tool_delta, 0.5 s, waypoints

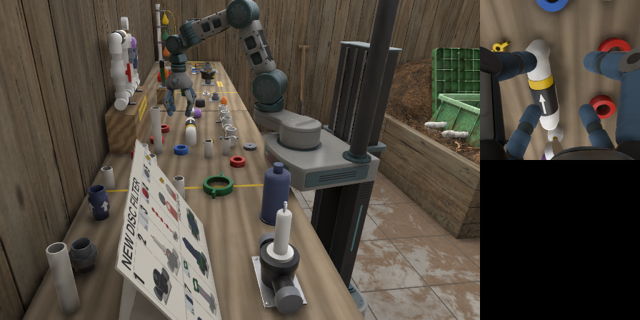R -234 411 1340, 1 100 -1, -72 1 69, 76, tips 0 -47 158, 47 0 158, 0 47 158, -47 0 157. Base. Camera 558, 2 43 90, 100 -4 0

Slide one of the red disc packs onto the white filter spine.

R478667565499499481500i500500500m500500500r500500500 B500500500
